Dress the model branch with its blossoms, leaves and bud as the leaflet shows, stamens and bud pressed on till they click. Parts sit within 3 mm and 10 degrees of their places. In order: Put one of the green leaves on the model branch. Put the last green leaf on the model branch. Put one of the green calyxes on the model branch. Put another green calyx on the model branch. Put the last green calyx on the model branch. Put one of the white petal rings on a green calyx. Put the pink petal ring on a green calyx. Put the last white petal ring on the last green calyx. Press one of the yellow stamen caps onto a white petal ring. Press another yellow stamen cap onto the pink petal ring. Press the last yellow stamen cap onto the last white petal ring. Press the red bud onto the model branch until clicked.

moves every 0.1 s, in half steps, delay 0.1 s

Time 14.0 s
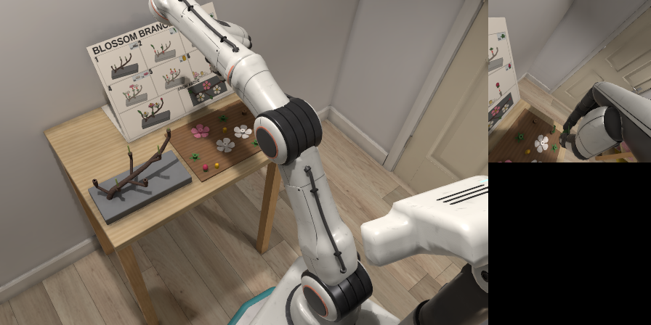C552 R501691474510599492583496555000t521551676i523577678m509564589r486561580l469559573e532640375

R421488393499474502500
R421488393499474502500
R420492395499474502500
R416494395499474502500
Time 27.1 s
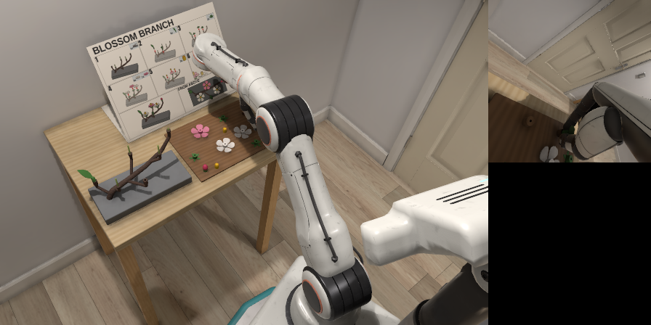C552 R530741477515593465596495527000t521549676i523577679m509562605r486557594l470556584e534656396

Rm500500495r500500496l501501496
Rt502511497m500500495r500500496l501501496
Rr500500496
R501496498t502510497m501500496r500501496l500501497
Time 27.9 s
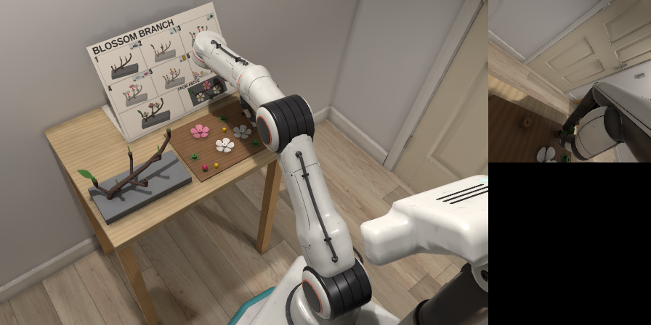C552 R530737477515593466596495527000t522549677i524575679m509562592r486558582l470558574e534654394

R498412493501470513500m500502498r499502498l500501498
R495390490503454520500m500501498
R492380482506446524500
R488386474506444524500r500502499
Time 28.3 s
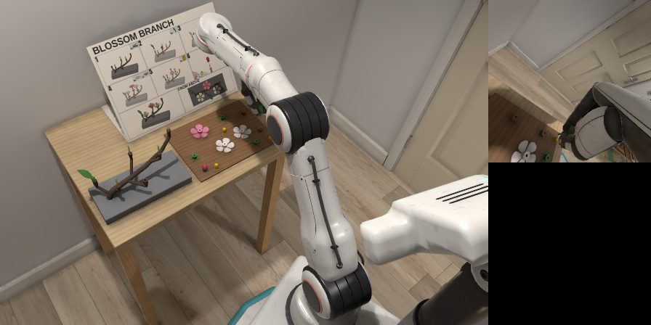C552 R529721476512594469588504547000t521549677i523575679m509564590r486559580l469559572e539643384

R481398465506442524500
R474406456509440523500
R466424444509440521500
R459442435509438521500
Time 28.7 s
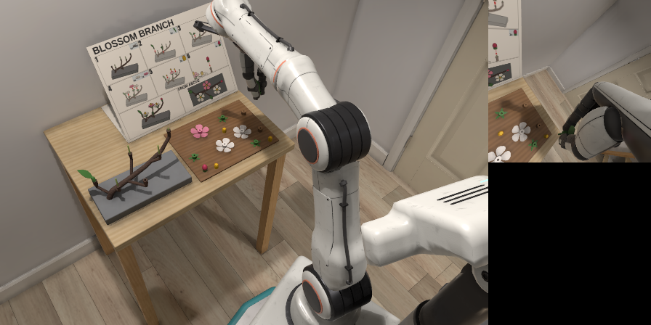C552 R524698469508597478557514581000t521549677i523575679m509564589r486561579l469559572e550629362

R453464428509438521500
R450478423510438519500
R450486423511438517500
R451488426511438517500
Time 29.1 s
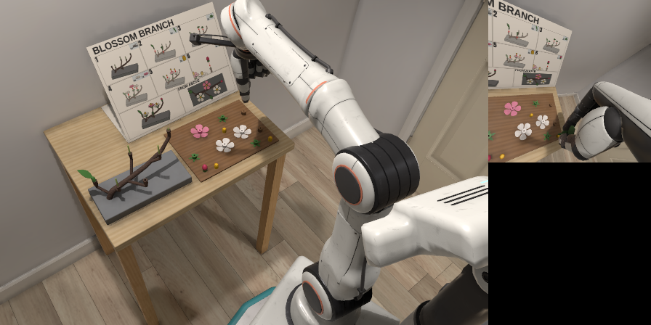C552 R514690454504599488511512599000t521549677i523575679m509564589r486561579l469559572e561624339

R451490426511438517500
R449490425511438515500
R446492428512438513500
R445494432513436511500
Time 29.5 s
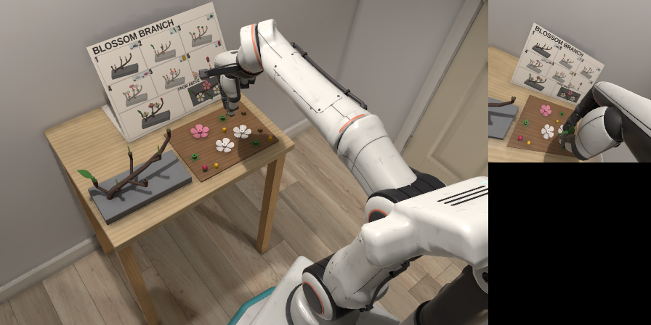C552 R502687439498600498463501593000t521549677i523575679m509564589r486561579l469559572e570625322

R442494433512436509500
R439494436512438507500
R433498440514438508500
R425502445515436506500
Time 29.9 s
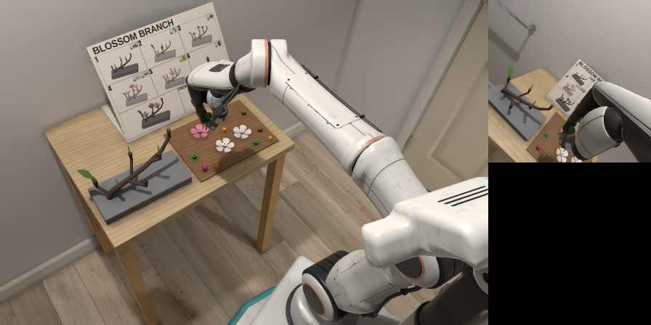C552 R489686425493600507424490564000t521549677i523575679m509564589r486561579l469559572e575626315

R417504453514436503500
R412510460515436501500
R408522467517438500500
R407538475518438498500t502508498
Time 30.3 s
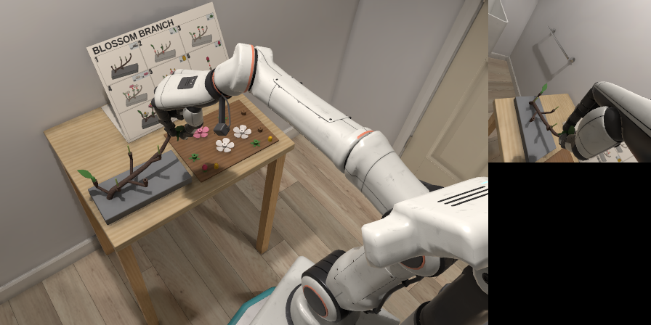C552 R472687414488598517403485520000t521549677i523575679m509564589r486561579l469559572e574625321

R418568479519436496500
R436592484519440496500
R459600489516448498500
R479592492513458499500
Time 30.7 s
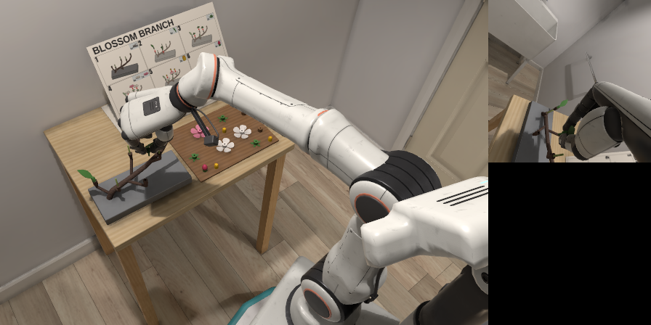C552 R453702410482595526406491467000t522549677i523575679m509564589r486561579l469559572e561624337

R493570495507472498500
R499546497503486499500
R501522498502494501500
hold
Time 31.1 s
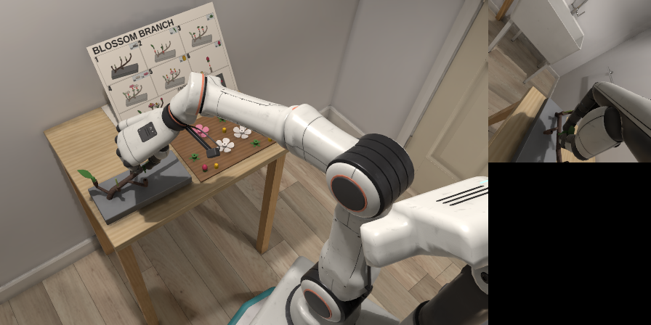C552 R451715410479594529413496451000t522549677i523575679m509564589r486561579l469559572e558624341

hold
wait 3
R502500501
R504500501
hold
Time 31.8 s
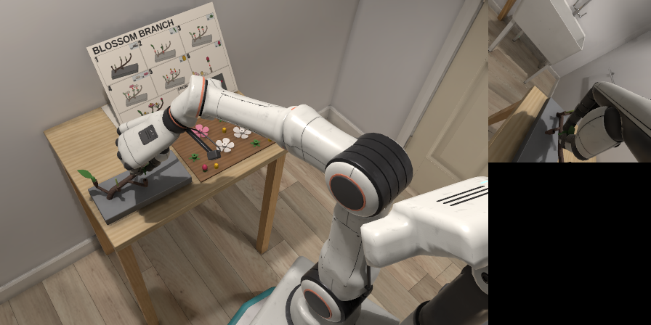C552 R451716410479593529413495450000t522549677i523575679m509564589r486561579l469559572e557624341

hold
hold
R501500498500502500500t503509498i501492498
R501502496501508503500
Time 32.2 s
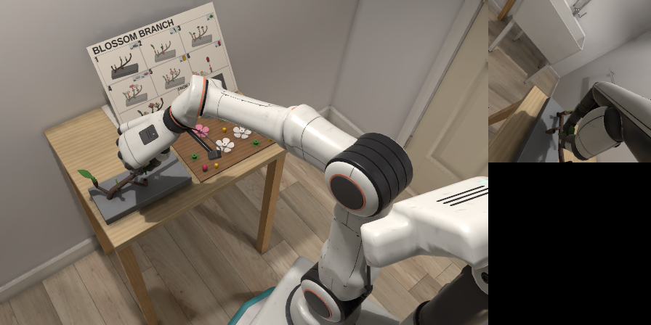C552 R451716410479593529413495451000t522549677i523576679m509564589r486561579l469559572e557624341

R501502492502512505500
R501502492502512505500
R503504493503510503500
R503504493503510503500
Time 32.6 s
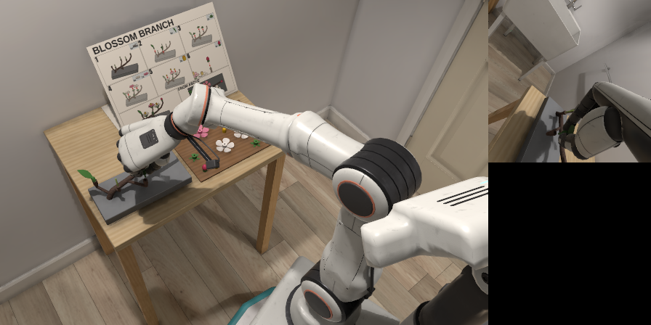C552 R451717409479592531410493458000t523550677i523576679m509564589r486561579l469559572e560624338

R500504494501508503500
R500506496
R501506498
R500504500
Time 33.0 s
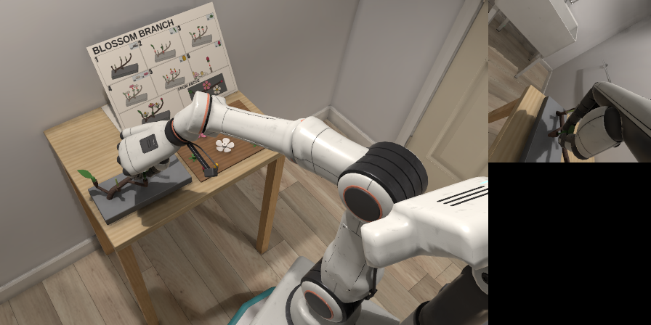C552 R451719407479592533408493462000t523550677i523576679m509564589r486561579l469559572e562624336

R499502502
R499502502
R500502500
R503502499
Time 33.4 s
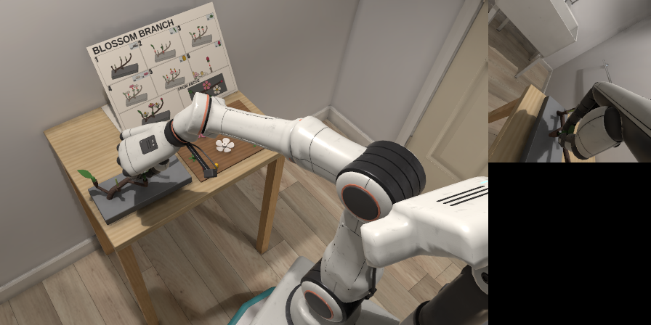C552 R451719408479592533408493462000t523550677i523576679m509564589r486561579l469559572e561624337

R503502499t501508497
R502502501
R502504501
R502506501
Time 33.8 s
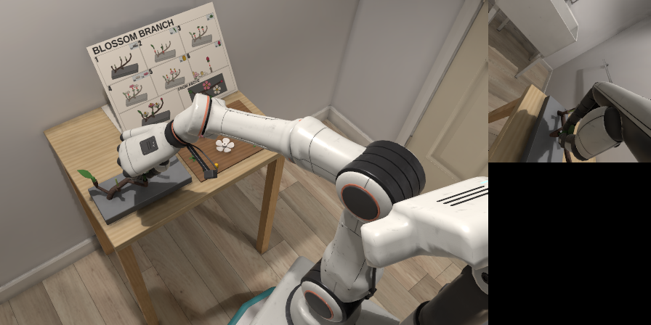C552 R451720408479592533408493462000t522550676i523576679m509564589r486561579l469559572e561624337

R500508500501500503500
R501510498504500506500
R503508499504500506500
R503506499505500504500
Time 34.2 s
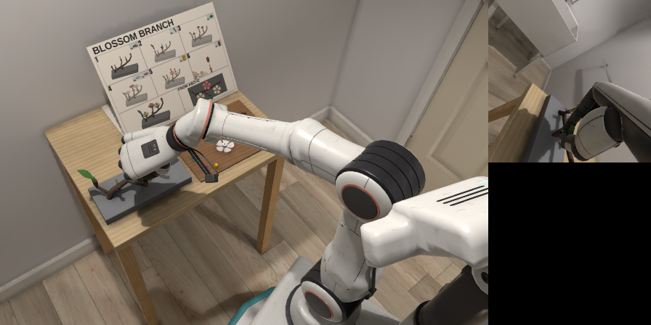C552 R451722408476591535408491462000t522549676i523576679m509564589r486561579l469559572e561624337

hold
hold
R502500501
hold
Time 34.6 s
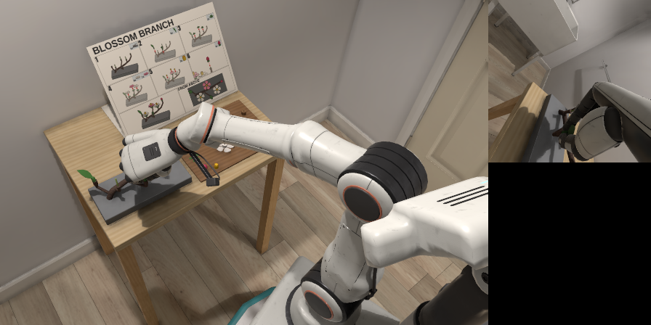C552 R451723408476590536408491461000t522549676i523576679m509564589r486561579l469559572e561624337

hold
R502500501499490502500
R504500501499482502500
R502500501500486500500
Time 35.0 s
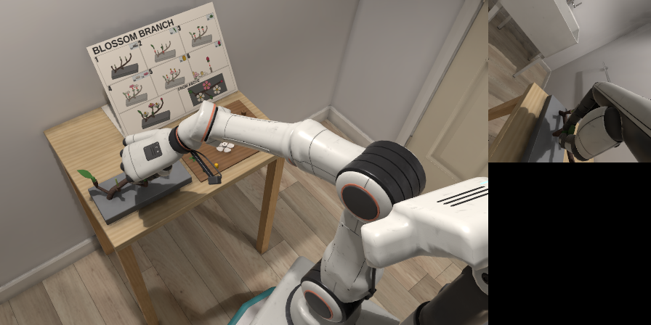C552 R451723408473590534411490455000t522550676i523576679m509564589r486561579l469559572e560624338

hold
hold
hold
Rt501504499i501496499
R502498501t501500500i500499500
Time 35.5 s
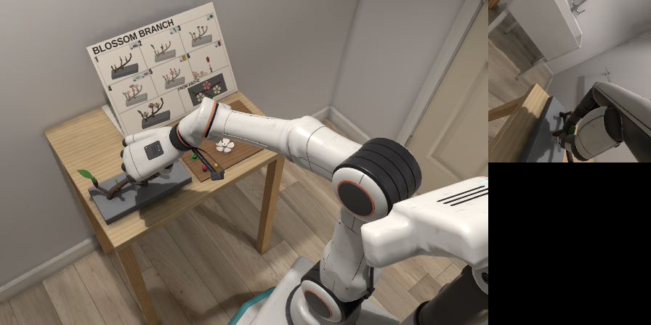C552 R451723408472590534412491453000t522549676i523576679m509564589r486561579l469559572e560624338

R502498501502500501500t500499500i500501500
Rt500499500i500502500
Rt500498499i500503500
Ri499505500
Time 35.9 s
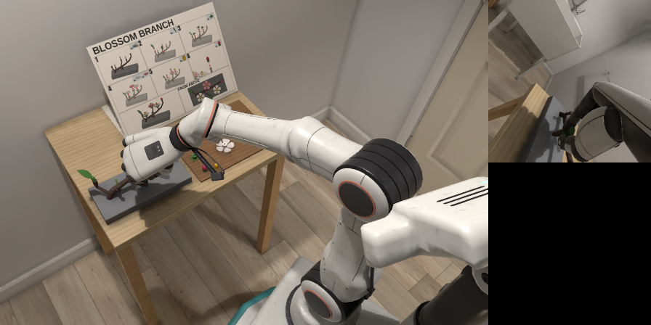C552 R451723408472590535412491453001t522547677i523575679m509564589r486561579l469559572e560624338

Rt500492500i498517501m500499506r500498505l501498505
Rt500487501i497526499m500499508l500498505
Rt499490501i498519499m500499512r500498510l501498508
R500494500t499497500i499506498r500498507l501499506
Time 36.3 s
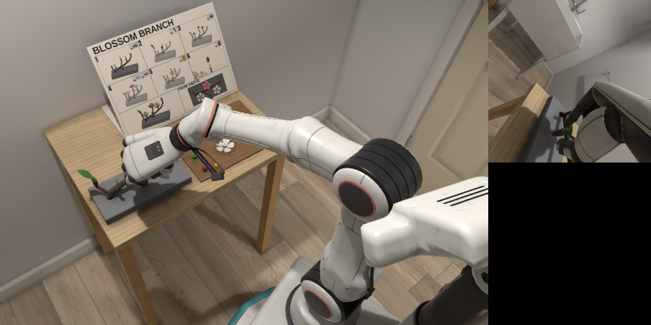C552 R451723408472590535412491453023t522535677i521597679m509562598r486559586l469557578e560624338

R500482500t499502500i500497500m499500507r500500505l500500504
R503464499t500504500i500495500m499500503r500500503l500500502
R503436499t500504500i500497500m500500503r500500503l500500502
R502414501m500500502
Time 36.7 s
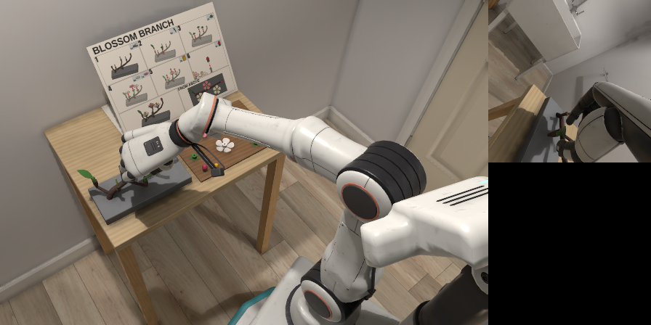C552 R451715408472589535412491453018t521538677i521594679m509562604r486558592l469556583e562624336

R502410501r500499502l501499502
R502418501
R500440500
R500460500
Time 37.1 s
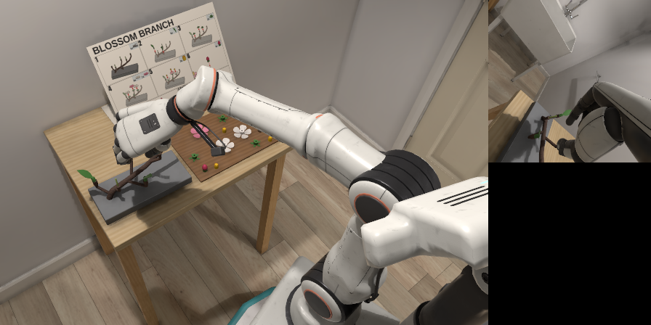C552 R451698408472589535412490453017t521539677i521593678m509562605r486557594l470555585e565624332

R500482500
Rm499500500
R502500501i501500500
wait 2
Rt500494501i499508501
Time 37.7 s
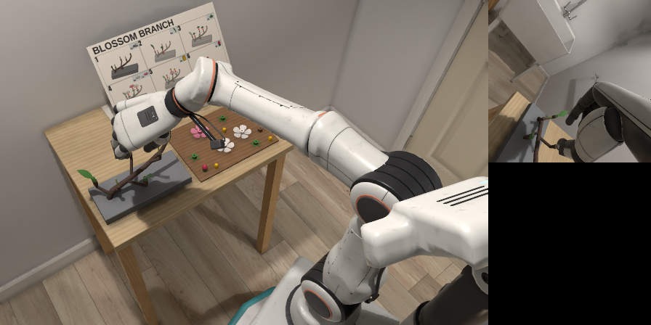C552 R451696408472590535412491453017t521540677i523593678m508561605r486557594l470555585e566624332

Rt499478503i498525503
Rt499459502i499543501
Rt501456498i501543496
Rt501468495i501527495
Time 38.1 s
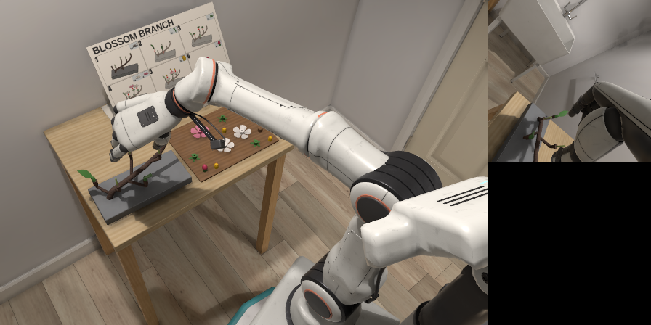C552 R451696408472590535412491453067t520507680i521630681m508562605r486557594l470555585e566624332

Ri501512497
Ri500504499
Ri499501500m501500500
R501498503t500507502i499497501
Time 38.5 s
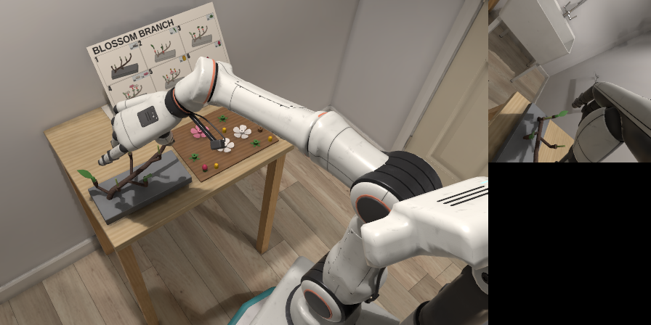C552 R451696408472590535412491453099t521484675i522648676m508562605r486557594l470555585e566624332

R509498514498502499500t500513502i499492502
R519498529496504500500t500515501i500488501
R530496546496508500500t500511500i500489501
R537496561494510500500t500508499i500490499
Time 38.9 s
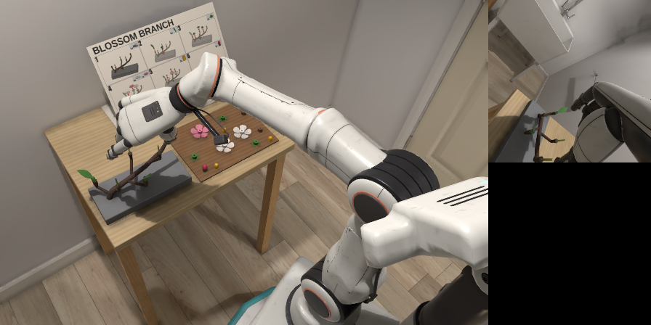C552 R454696412473590533411490455078t522499677i521636678m509562605r486557594l470555585e565624333

R539500566490512498500t500511500i500489500
R539506566490514498500t500512500i500489500
R538506564490514498500t500512500i500488500
R538508564490514498500t500509500i500489500
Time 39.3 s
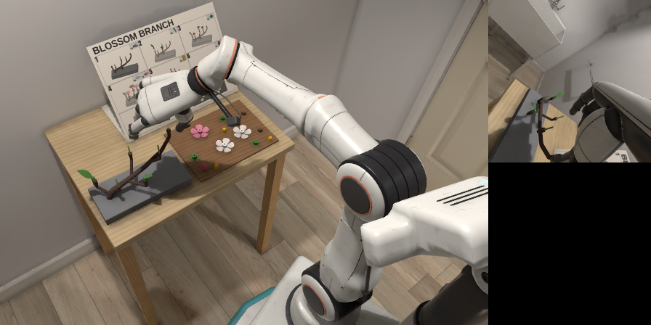C552 R463696428476593528407486466056t522514677i521621678m509562605r486557594l470555585e560624340

R538512564491516496500t500508496i500489493
R536514563491518496500t500508490i501488485
R537518561491518496500t501510483i502488480
R537520561491516496500t500506488i502490486
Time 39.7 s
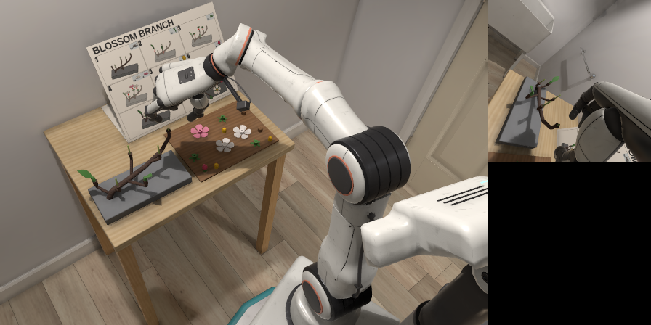C552 R470699440480595523404486477037t522525670i522605666m509562605r486557594l470555585e558625346

R535524560491518496500t500503491i501491494
R534526558489518496500t501507493i500498499
R534528558491518496500t501504498i500499500
R534530558491518496500t501505498i501495498m500500499r500500498l500500499
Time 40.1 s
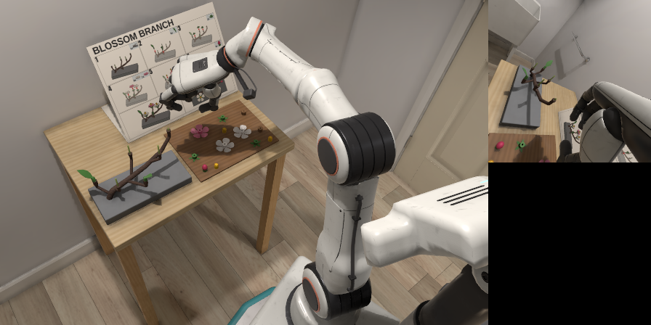C552 R479706455486598516401487493024t523534656i524597657m509562605r486557594l470555585e555627358

R534532556491518495500t500498499i500497500m500500501r499500500l501500500
R534534556491518495500t500501498i500498500m500500501
R534534556493518495500t501503499r500500501l500500501
R532534555493518495500t501505499i501497499m500500499l500500499
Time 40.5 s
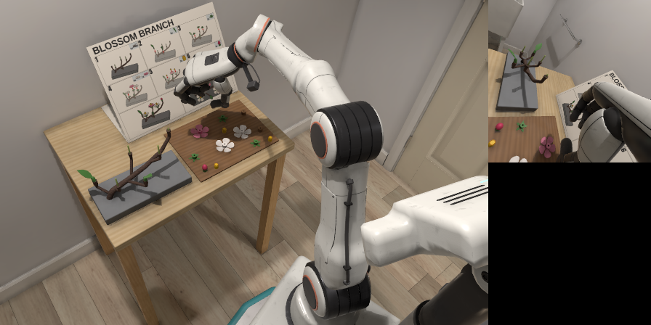C552 R486712466491599510401490506022t523534655i524593656m509561606r485557594l470555584e554630366

R532532555493516495500t501511497i501490497m500500496r500501496l500501497
R533534553496516494500t500501500i500499500m500501500r500501500l501500500
R531538553496516494500t500500501i499504501r500500501l500500501
R528540549495514496500
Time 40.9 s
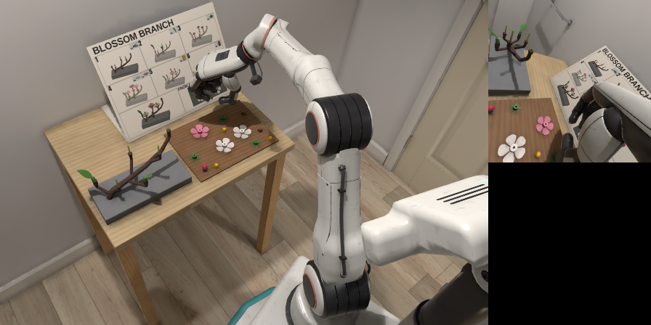C552 R493720478495600504402495519013t524541654i525589655m509562604r486557593l470556583e554635376

R527548547496512494500l500500501
R525552540498512495500
R517558528499510497500
R511560515501506498500
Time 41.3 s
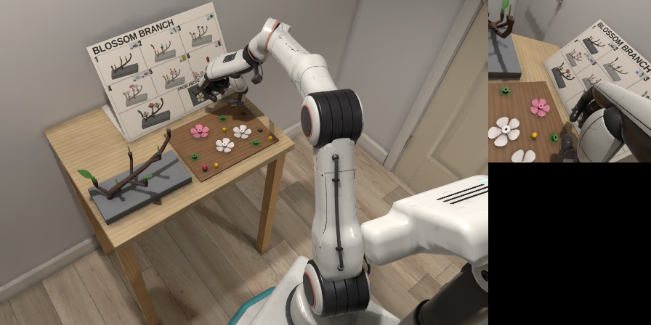C552 R499732488499600500404499528017t524540655i524594656m509562605r486557594l469556585e553641386

R504550506
R501534498
R500516496
hold
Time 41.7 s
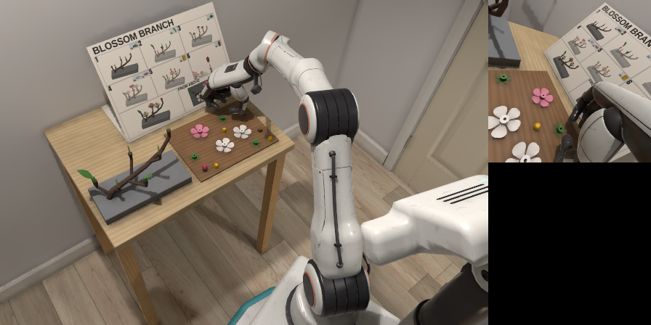C552 R500742490500600500405500530017t524540655i524594656m509562605r486557594l469556585e553644390

hold
R501496498500500500500
hold
hold
hold
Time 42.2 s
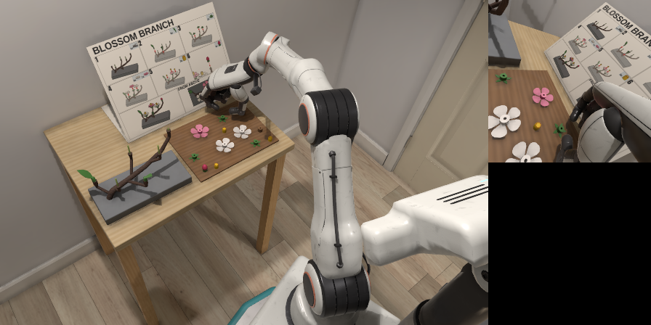C552 R500742490500600500405500530017t524540655i524594656m509562605r486557594l469556585e553644390

hold
hold
R500496496
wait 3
R496506494t500506500i500495501
R493514491
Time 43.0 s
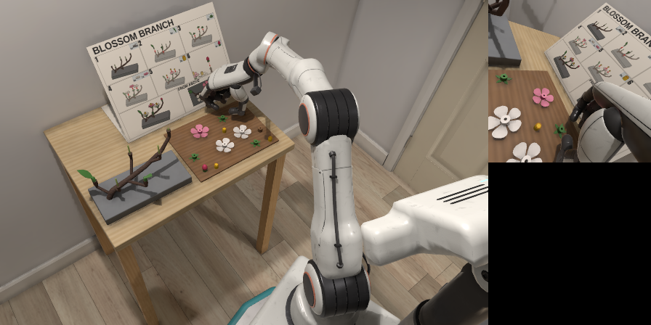C552 R500742489500600500405500530016t524540655i524593656m509562605r486557594l469556585e553644390

R493518491i500495500
R496516494i501494500
R498512495i501494500
R499506497t500502500i501494500
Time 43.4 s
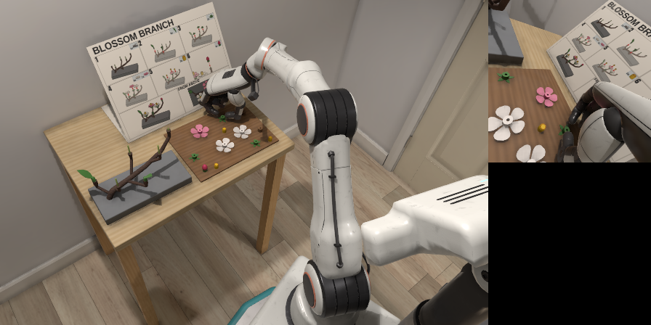C552 R498746488500600500405500530007t524546655i525586657m509562605r486557594l469556585e552644390

Rt500503500i500494500
R501500498t500504500i500494500
R501498498t500504500i500494500
Rt500504500i501494499
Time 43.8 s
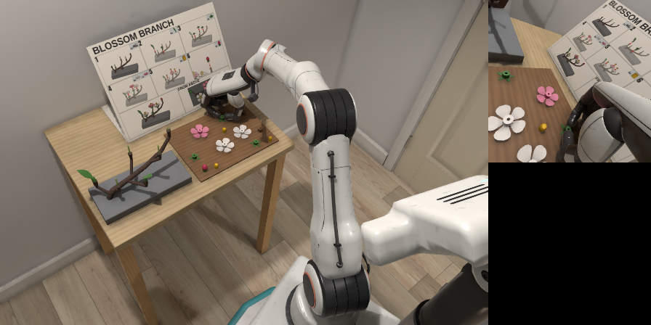C552 R498747488500600500405500530000t524550655i526579658m509562605r486557594l469556585e552645390

Rt501501499i501498498
Rt501503498i501496497m500500496r500501496l501500497
Rt501503497r500500496l501501496
Rt500504498i500496498m500500495r500500496
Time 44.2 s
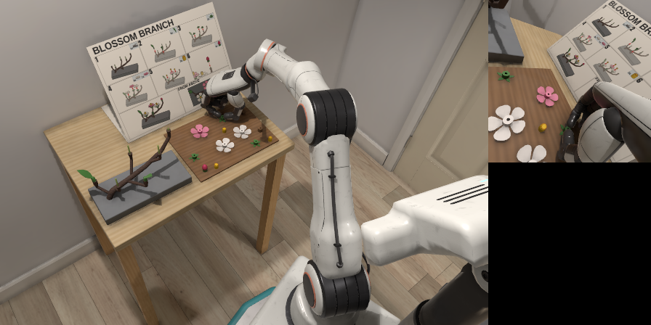C552 R498747488500600500405500530000t525550655i526578657m509562603r486558592l470556583e552645390

Rm500500495r500500496l501501496
Rr500500496
R501496498i501496499m500500496r500501496l500501497
R499484497m500500496r500501496l500501497
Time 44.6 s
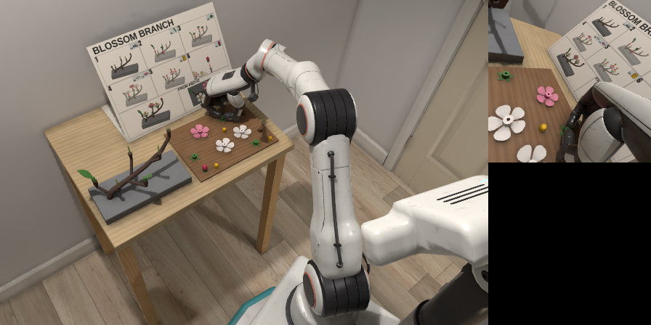C552 R498747488500600500405500530000t524550654i526577657m509562597r486558586l470557578e552645390

R497466492
R481450476500496500500m500501496r499501497l500501497
R464440454500488500500
R448430435500482500500
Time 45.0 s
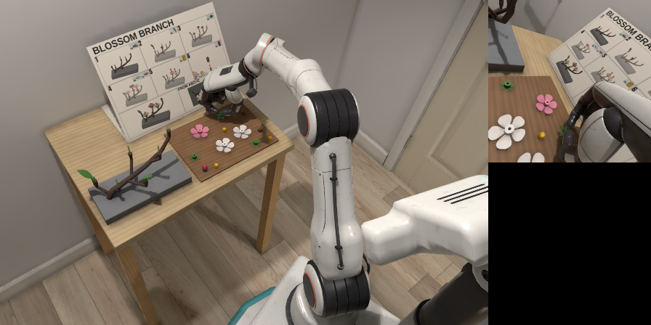C552 R494737483500600500403500526000t524550655i527577657m509563592r486559582l469559574e551641385

R440424421500476500500r500502499
R433422417498472499500
R433422417498470499500
R432422416498468499500
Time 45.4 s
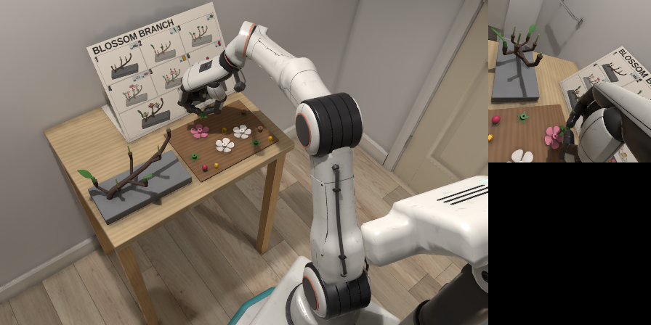C552 R482723468500600501400500509000t524550655i527577657m509564591r486560582l469559574e549636377

R432424414497468501500
R430426413496466500500
R430428413496464500500
R427438410496466500500
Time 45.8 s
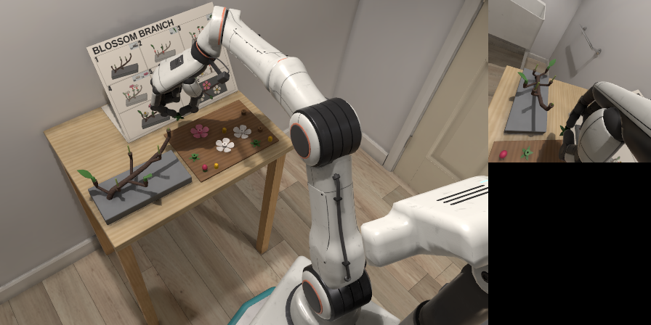C552 R467707450500600501401500484000t524550655i527577657m509564591r486560581l469559574e546633370

R425452405498466499500
R422476402498466499500
R418498400497468501500
R423526404497472501500
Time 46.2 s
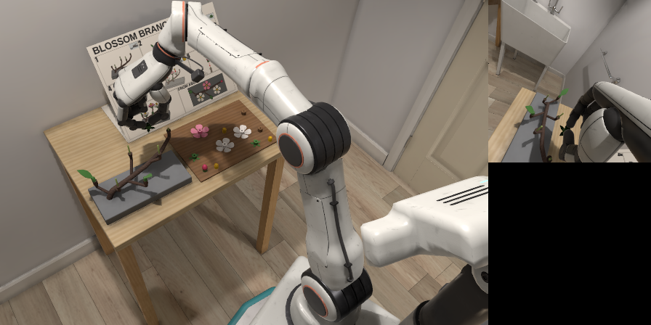C552 R450699429501600501409501459000t524550654i527577657m509564591r486560581l469559574e541633366

R429544411497474501500
R439550423497478501500
R453546439497484501500
R469536458497490503500
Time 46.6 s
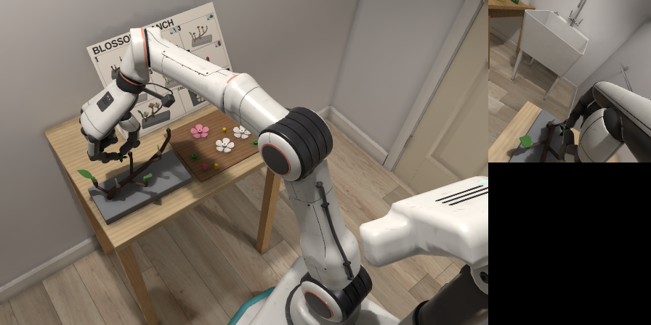C552 R435708411501600501418502444000t524550654i527577657m509564591r486560582l469559574e534634364

R483526476
R495514490
R499504497499500502500t502505498
hold
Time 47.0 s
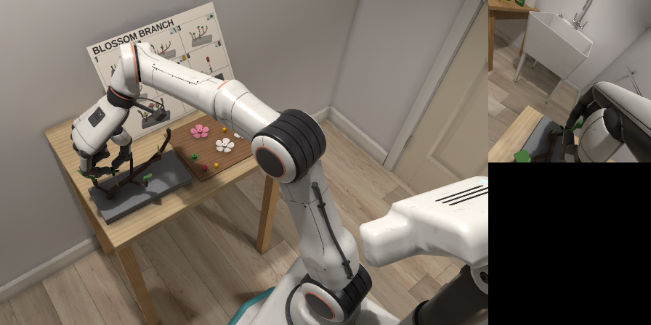C552 R431713406501600500419500441000t524550654i527577657m509564591r486560582l469559574e531635363

hold
R503498499
hold
R504498500
R504498501
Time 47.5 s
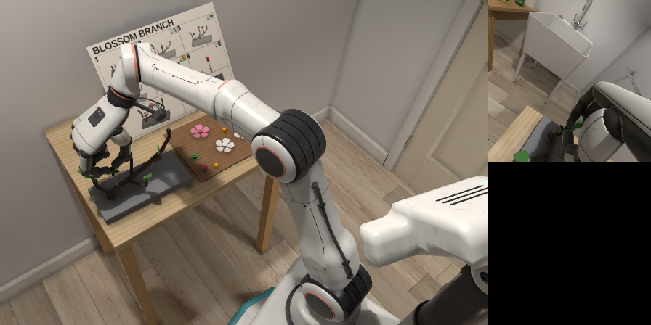C552 R431713406500600500419500441000t525550655i527577657m509564591r486560582l469559574e531635363

hold
hold
hold
R503498497
R506498496499500504500
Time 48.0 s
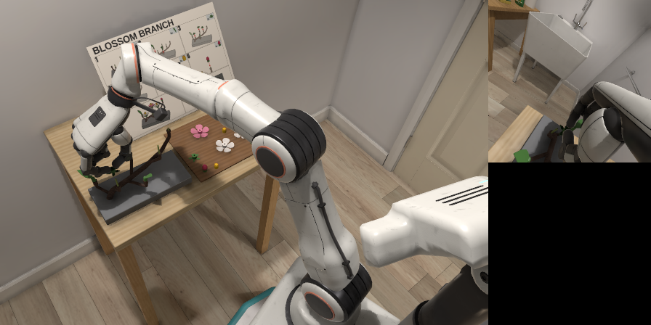C552 R431713407500600500419500441000t525550655i527577657m509564591r486560582l469559574e531635363

R507500494496502505500
R508502495
R507502494497502503500
R507500494496502505500
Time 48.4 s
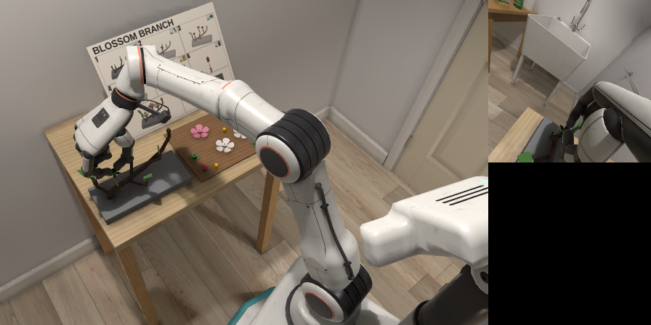C552 R432714405498600498419497442000t525550655i527577657m509564591r486560582l469559574e533634363

R507502492
R507502494
R504504495497500501500
R503506497
